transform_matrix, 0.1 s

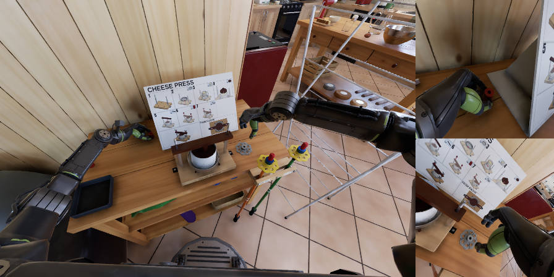R 541 -149 152, 0 -2 -100, 93 37 0, 47, tips 15 16 124, 24 78 125, 7 78 126, -10 40 66, -21 39 60. L 622 327 19, 17 -69 -70, -97 -22 -2, 11, tips 15 -27 124, 16 -64 126, 6 -43 74, -10 -40 66, -22 -39 60. Base. Head 2 49. Camera 102 3 601, 66 2 -75, 3 -100 0
right matrix: -0.373 0.928 0.004 0.541 0.928 0.373 -0.023 -0.149 -0.023 -0.005 -1.000 0.152; gripper: 0.047; thumb: 0.015 0.016 0.124; index: 0.024 0.078 0.125; middle: 0.007 0.078 0.126; ring: -0.010 0.040 0.066; little: -0.021 0.039 0.060
left matrix: 0.147 -0.974 0.171 0.622 -0.684 -0.225 -0.694 0.327 0.715 -0.015 -0.699 0.019; gripper: 0.011; thumb: 0.015 -0.027 0.124; index: 0.016 -0.064 0.126; middle: 0.006 -0.043 0.074; ring: -0.010 -0.040 0.066; little: -0.022 -0.039 0.060
base: 0.000 0.000 0.000
head: 0.034 0.852

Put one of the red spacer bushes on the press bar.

left matrix: 0.146 -0.974 0.171 0.622 -0.684 -0.224 -0.694 0.327 0.715 -0.016 -0.699 0.018; gripper: 0.008; thumb: 0.015 -0.028 0.124; index: 0.016 -0.061 0.125; little: -0.021 -0.039 0.060
head: 0.031 0.851
